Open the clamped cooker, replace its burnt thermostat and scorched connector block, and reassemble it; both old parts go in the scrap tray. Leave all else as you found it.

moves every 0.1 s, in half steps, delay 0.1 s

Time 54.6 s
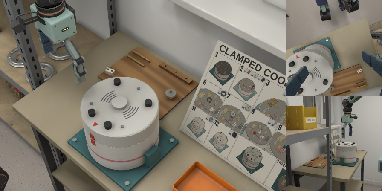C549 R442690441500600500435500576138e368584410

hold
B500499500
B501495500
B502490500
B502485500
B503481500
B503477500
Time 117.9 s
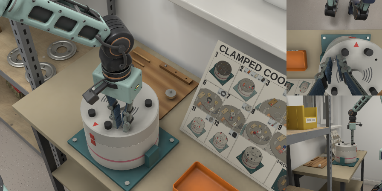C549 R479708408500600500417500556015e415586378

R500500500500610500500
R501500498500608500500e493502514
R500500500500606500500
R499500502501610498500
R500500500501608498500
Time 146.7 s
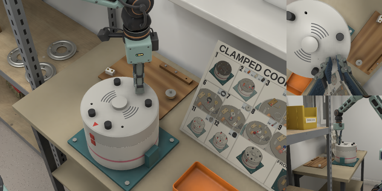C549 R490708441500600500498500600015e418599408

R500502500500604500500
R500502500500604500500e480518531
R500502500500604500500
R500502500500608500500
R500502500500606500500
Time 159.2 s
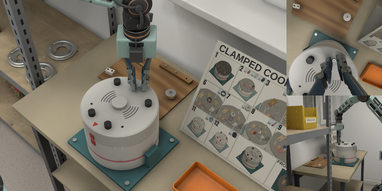C549 R490708441500600500599500487014e411607421

R502500501500404500500
R502500501500396500500
R500500500500396500500e514484473
R500500500500398500500
R500500500500398500500
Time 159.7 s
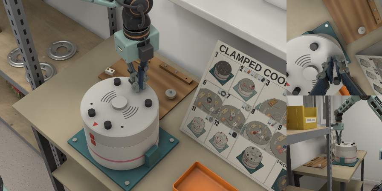C549 R490708441500600500579500561008e414602415

R500500500500396500500
R500500500500400500500
R500500500499400502500
R500500500499400502500
R500500500500398500500e513492481
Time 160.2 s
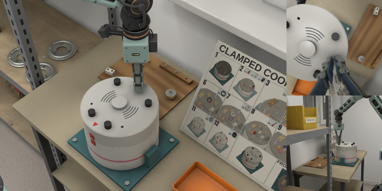C549 R490708441500600500494500600008e419599407

R500500500500400500500
R501500498500398500500
R501500498500398500500
R501500498500398500500
R501500498499398502500
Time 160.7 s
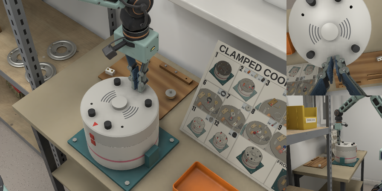C549 R490708441501600500414500551008e423596401

R501500498498400499500
R501500498498398499500e508498488
R501500498500396500500
R501500498500400500500
R501500498500398500500
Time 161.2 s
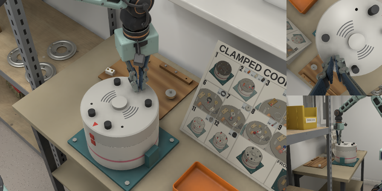C549 R489708441500600500410500457008e427596397

R501500498500396500500
R503500499500400500500
R502500501500398500500
R502500501500398500500
R502500501500398500500e508500490
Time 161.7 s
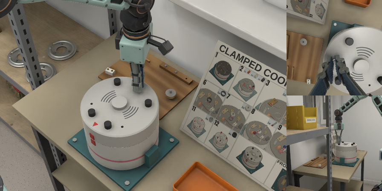C549 R489708441500600500483500401008e431595392

R502500501500406500500
R502500501500440500500
hold
R502500501501498498500
hold
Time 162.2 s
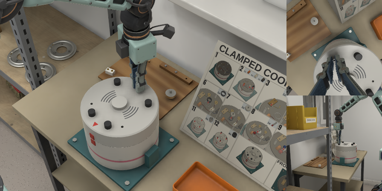C549 R489708441499600500547500412008e433595390

hold
R502500501500546500510
R502500501500592500507
R500500500500608500500
R498500499500608500500
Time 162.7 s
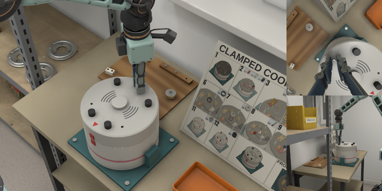C549 R490708441500600500515500401018e432595391

R498500499500608500500
R499500502500608500500
R499500502500608500500
R500500500500608500500e481502523
R500500500500610500500
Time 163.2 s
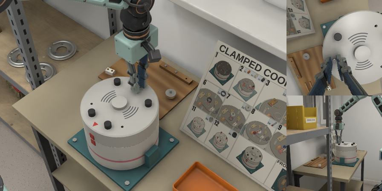C549 R489708441500600500424500435015e428595395

R500500500500606500500
R500500500500608500500
R500500500500610500500
R500500500500608500500
R500500500500608500500
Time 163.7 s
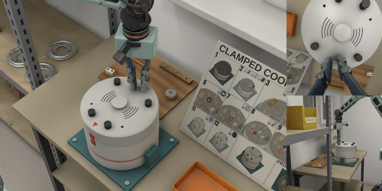C549 R489708441500600500405500532015e424596400

R500500500500606500500e482508526
R500500500500604500500
R500500500500606500500
R501500498500606500500
R500502500500606500500
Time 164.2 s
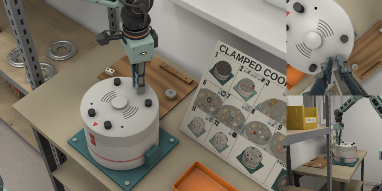C549 R490708441500600500479500598015e419598406

R499500502500608500500
R500500500500608500500e480516531
R500500500500608500500
R500500500500606500500
R500500500500608500500
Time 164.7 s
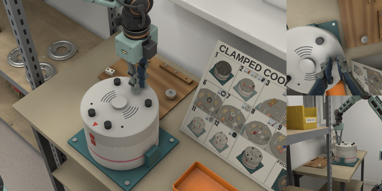C549 R490708441500600500572500570015e415602414

R500502500500608500500
R500502500500590500485e482522532
R500500500500514500500
R500500500498436499500
R502500501500398500500
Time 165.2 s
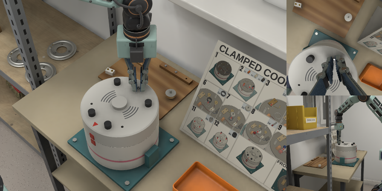C549 R490708441500600500600500503008e411606420

R502500501500394500500
R500500500500394500500
R500500500500392500500
R500500500502394501500
R500500500501392503500
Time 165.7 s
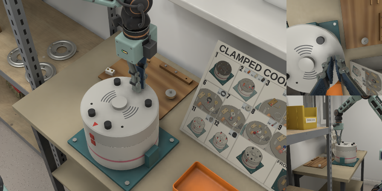C549 R490708441501600499552500585007e416600412

R500500500499394502500e516492480
R500500500500392500500
R500500500500392500500
R501500498500392500500
R501500498500394500500
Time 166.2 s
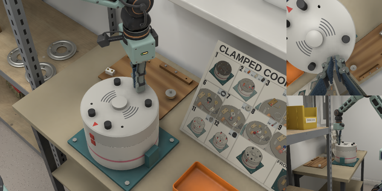C549 R490708441500600500453500588007e421597405

R501500498500394500500
R501500498500394500500
R501500498500394500500e509496486
R501500498498394499500
R501498498498394499500
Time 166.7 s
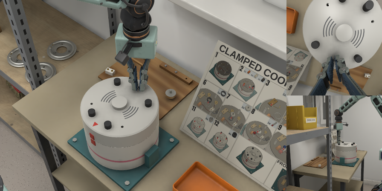C549 R489708441500600501400500506007e425596399

R501498498500394500500
R501498498500392500500
R501498498500392500500
R503496499500392500500
R503496499500394500500
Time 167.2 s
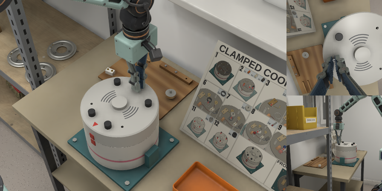C549 R489708441500600500443500418007e429595394

R503496499500394500500
R503496499500392500500e509498486
R500498500500402500500
R499500502500438500500
R500500500500478500500
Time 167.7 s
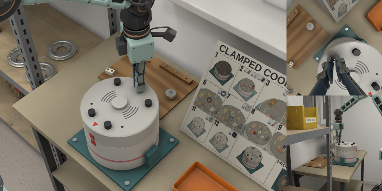C549 R490707441500600500538500407007e432595390

R500500500
hold
hold
R500492500
R500482500500504500500
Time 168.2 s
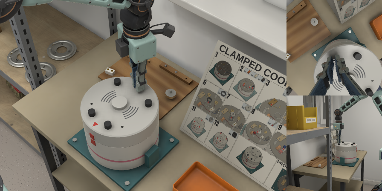C549 R489707441500600500547500412007e433595389

R499472502499524502500
R504466506499548504500
R516476521501568504500
R529490538501580504500
R536502547500582506500
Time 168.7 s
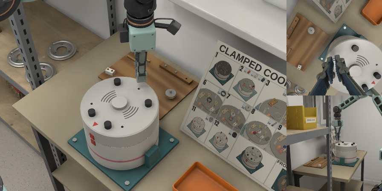C549 R492700444497600500508501400007e432595390

R540512548500586506500
R543532551502586505500
R544552556503584503500e530552553
R546564561506586502500e531560556
R550568562506586502500e531564551
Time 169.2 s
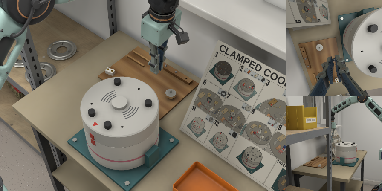C549 R503709459493600505432499426007e442607404

R551568560506586500500
R551568560506584500500
R551570560507586498500
R551570560507584498500
R547568559507586498500
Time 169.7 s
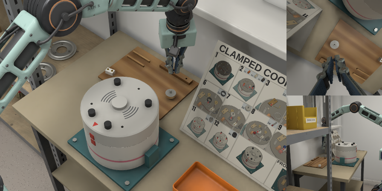C549 R517728475499599513400499498007e450627417

R546568555508586496500
R534558542506582494500
R524548528506576496500
R514526515503546497500
R507512505
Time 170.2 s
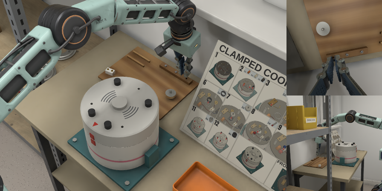C549 R526743487511599513425500567007e451647427

hold
hold
hold
R504508499497500503500
R506514500496500505500
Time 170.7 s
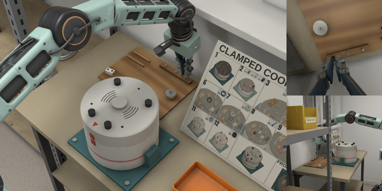C549 R527744487512598513427500568007e451648428

R504516499497500503500
R503512499497500501500
R502512501
R502512501
R500506500
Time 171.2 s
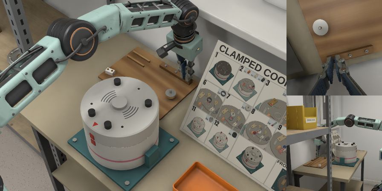C549 R528748487510599510427500568007e454656428

hold
hold
R500502500500500500510
R500502500500500500508
hold
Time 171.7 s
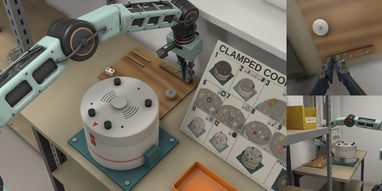C549 R528748487510599510427500568011e454656428

hold
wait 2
R499500502
R499494502
R499482502506500496500
R498468499509500493538
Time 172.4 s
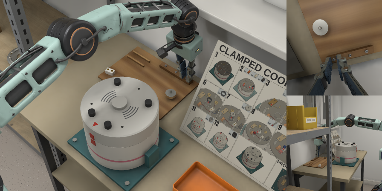C549 R528748487510599510427500568016e454656428

R488444485
R476428470497500501500e468426495
R464418458491500507500
R456422451488500511500
R454426445490500509500
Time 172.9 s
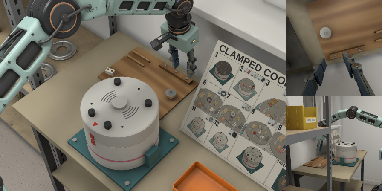C549 R523732481511599512427500568054e446636426

R450426442494500506500
R449426440494500504500
R449430440494500504500
R448436437
R445442434496500505500
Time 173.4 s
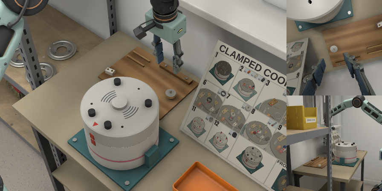C549 R510712466506600506427500568054e434614418

R438452429494500504500e448440456
R436464424494502504500e446444454
R434478424494500504500
R435488420494500504500
R433496419496500505500
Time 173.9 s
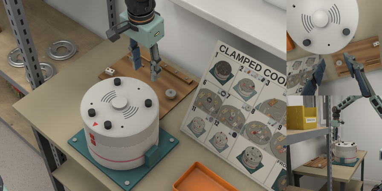C549 R493701446504600504427500568054e420597404

R437500425496500505500
R449508440494500504500
R463516455
R481514476497500503500
R494506492
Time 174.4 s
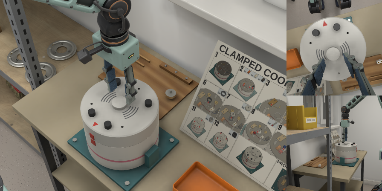C549 R478702428501600501427500568054e411588389

hold
hold
R500500500
hold
R500502500
R500506500500502500500
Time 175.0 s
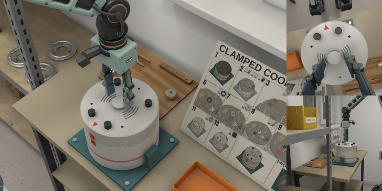C549 R477703427500600500427500568054e411588389

R500510500
R500514500
R500516500
R500516500
R500516500
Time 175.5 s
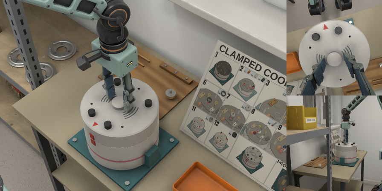C549 R477706427500600500428500569054e412589391

hold
hold
R500500500500500500460
R500500500500500500460
R499500502500500500460
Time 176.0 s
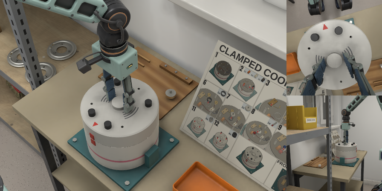C549 R477708427500600500428500569048e413589392

R500500500500500500460
R500500500500500500490
R500500500500500500490
R500500500500500500490
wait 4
R500486500
R500470500
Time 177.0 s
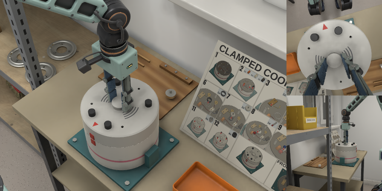C549 R477708427500600500428500569040e413589392

R500458500
R497454503
R478454515
R455456531
R436470549
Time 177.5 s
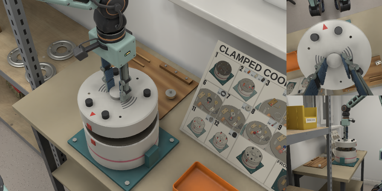C549 R475697429500600500428500569040e409587386

R424486560
R417496562
R414498563
R414502563
R417510562e478504520
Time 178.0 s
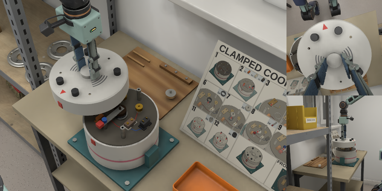C549 R454693444500600500428501569040e403585384

R420524559
R428542555
R442564545
R454582535
R465590526
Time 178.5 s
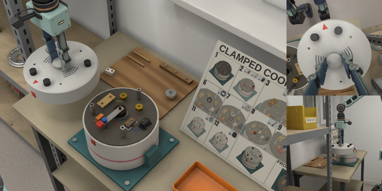C549 R433703460500600499428501569040e398588393

R471594522
R480590514
R488580509
R494570504
R500558500
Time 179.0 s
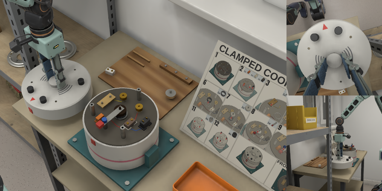C549 R426728465500600500428500569040e398596409

R501548498
R500536500
R500526500
R500514500
R501506498
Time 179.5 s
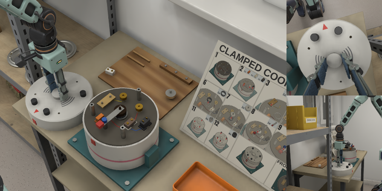C549 R426740465500600500428500569040e400602417

R500504500
hold
hold
R500504500500500500513
hold
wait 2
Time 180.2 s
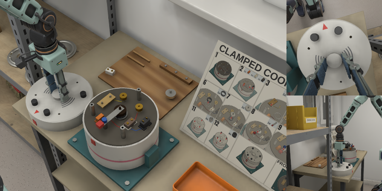C549 R426741465500600500428500569046e400602417

hold
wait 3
R500498500
R500492500
R501482498
R505470493500500500472e490484481
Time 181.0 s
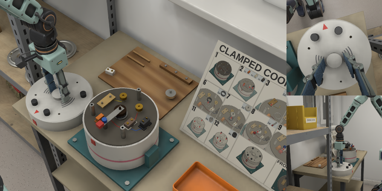C549 R426740465500600500428500569054e400602417

R518446479
R531426466
R542420453
R544424448
R550426443
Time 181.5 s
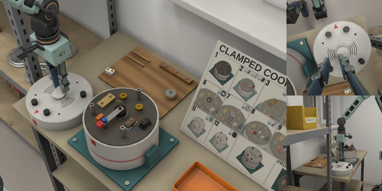C549 R432725458500600500428500569026e400593404

R553434440
R557444435
R561456430
R565470425
R570482423
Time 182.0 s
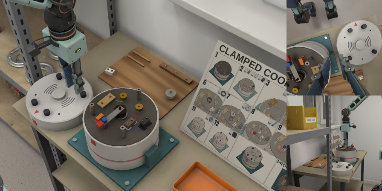C549 R447708441500600501428499569026e403586385

R570492423
R567502424
R554510436
R539516455
R523514478
